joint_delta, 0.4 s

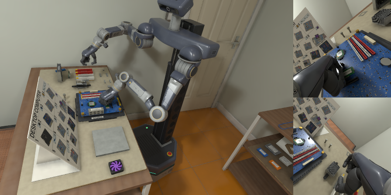R joints 91 90 -87 117 73 -60 30, 430 -347 183, 0 0 -100, 100 0 0, 17, tips 17 24 106, 17 70 108, 7 43 74, -10 40 66, -21 39 59. L joints 7 37 -74 98 3 -87 60, 429 -64 32, 2 -1 -100, -98 18 -2, 0, tips 18 -43 102, 20 -54 103, 7 -43 69, -10 -40 61, -21 -40 55. Torso joints 540. Base. Camera 822 796 797, -52 -62 -58, -82 56 14

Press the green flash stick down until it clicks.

R501502503501503499499499t500500500i499501500m500500500r500500500l500501500 L486513514508518471492505t500511505i498492505m500500504r500500504l500500504 B500500500
